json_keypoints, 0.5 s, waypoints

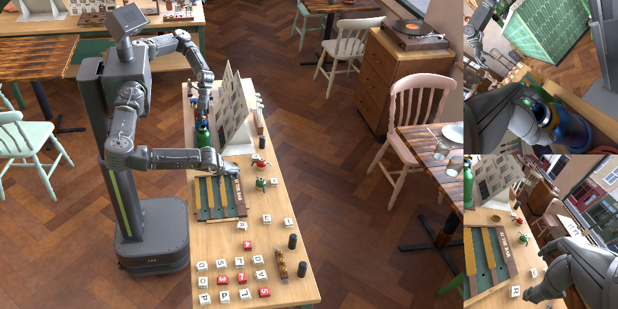R 418 -462 260, 0 0 -100, 84 54 0, 61, tips 12 2 105, 20 76 106, 6 76 105, -8 34 56, -18 32 50. L 349 82 179, -2 1 -100, 22 98 0, 47, tips 12 -8 104, 20 -68 106, 5 -67 105, -8 -36 47, -18 -35 43. Base. Camera 308 -1495 1312, 9 74 -66, 99 -13 -1
{"right": {"points": [417.3, -461.9, 379.8, 383.2, -484.0, 259.8, 451.8, -440.1, 259.9], "thumb": [12.4, 2.1, 104.6], "index": [20.2, 76.4, 105.7], "middle": [5.8, 75.9, 105.0], "ring": [-8.0, 33.5, 55.7], "little": [-18.1, 32.3, 49.8]}, "left": {"points": [350.9, 80.9, 299.4, 356.0, 114.4, 179.6, 341.5, 49.4, 179.3], "thumb": [12.4, -8.4, 104.4], "index": [20.0, -67.7, 105.8], "middle": [5.5, -67.5, 105.4], "ring": [-8.2, -36.1, 47.0], "little": [-18.4, -34.8, 42.9]}, "base": [0.0, 0.0, 0.000]}

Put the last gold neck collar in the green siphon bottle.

{"right": {"points": [454.5, -285.5, 278.8, 427.6, -316.3, 158.8, 481.0, -253.8, 158.9], "thumb": [12.5, 1.6, 104.5], "index": [20.2, 76.7, 105.6], "middle": [5.8, 76.3, 105.0], "ring": [-8.1, 33.4, 55.7], "little": [-17.8, 32.1, 49.4]}, "left": {"points": [351.2, 81.0, 300.5, 357.9, 122.2, 180.7, 340.1, 42.0, 180.3], "thumb": [12.4, -1.1, 104.4], "index": [19.9, -76.8, 105.7], "middle": [5.5, -76.5, 105.4], "ring": [-8.2, -34.3, 52.2], "little": [-17.4, -32.8, 48.3]}, "base": [0.0, 0.1, 0.000]}
